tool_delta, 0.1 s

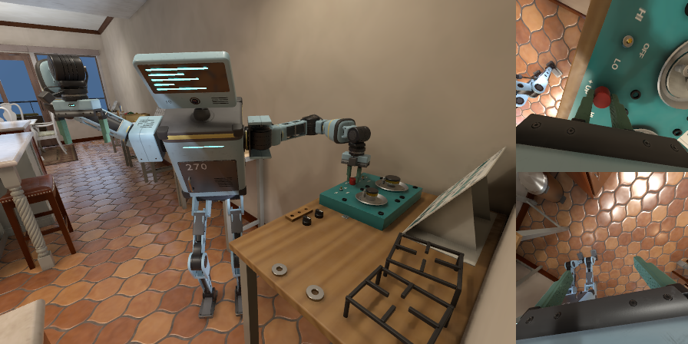R -549 147 724, 0 100 0, -100 0 -6, 110. L 430 416 984, 0 100 0, 77 0 -64, 28. Base. Camera 1343, -1 35 94, 100 2 0

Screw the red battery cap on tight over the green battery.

R500500500 L500500500501499557472 B500500500
